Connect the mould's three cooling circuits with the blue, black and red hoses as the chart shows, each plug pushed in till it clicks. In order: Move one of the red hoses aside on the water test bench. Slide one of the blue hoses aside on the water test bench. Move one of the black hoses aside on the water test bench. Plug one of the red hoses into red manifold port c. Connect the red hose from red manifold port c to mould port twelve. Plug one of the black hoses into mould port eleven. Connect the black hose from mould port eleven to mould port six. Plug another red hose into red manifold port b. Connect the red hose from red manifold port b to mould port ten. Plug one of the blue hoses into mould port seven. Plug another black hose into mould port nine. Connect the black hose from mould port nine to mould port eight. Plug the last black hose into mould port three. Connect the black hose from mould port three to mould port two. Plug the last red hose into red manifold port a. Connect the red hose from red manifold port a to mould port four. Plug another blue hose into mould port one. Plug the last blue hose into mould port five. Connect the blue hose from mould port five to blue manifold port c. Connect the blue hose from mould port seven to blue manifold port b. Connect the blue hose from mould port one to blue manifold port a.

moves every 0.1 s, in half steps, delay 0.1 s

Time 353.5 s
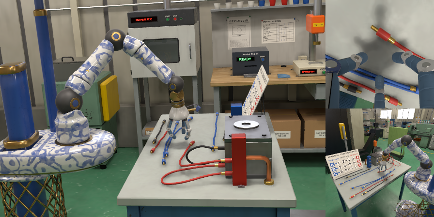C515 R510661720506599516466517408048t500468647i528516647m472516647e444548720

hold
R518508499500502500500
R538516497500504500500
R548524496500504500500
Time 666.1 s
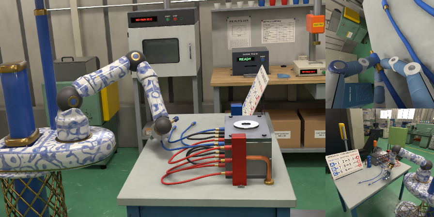C515 R483664743488543590506591458009t500482644i509505644m491504644e462572726

R530470494
R540462493
R551450491e496468472
R557444488497504500500e493458463
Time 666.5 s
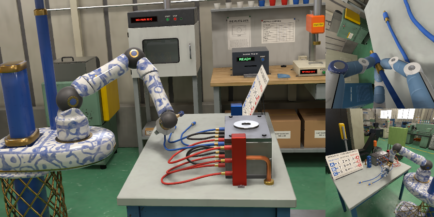C515 R492656741487543590506591458009t500482644i509505644m491504644e462567722

R556442487492514500500
R549446491489524500500
R536460494486530499500
R524472497483532499500
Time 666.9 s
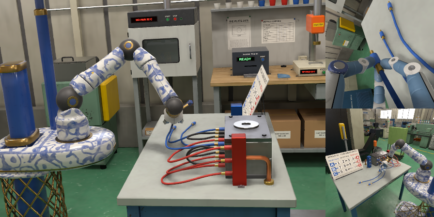C515 R503645739501550587498587450009t500482644i508505644m491504644e456556719

R520476498482532501500
R519478497483532502500
R520478495483534502500e448462520
R520478495483534505500
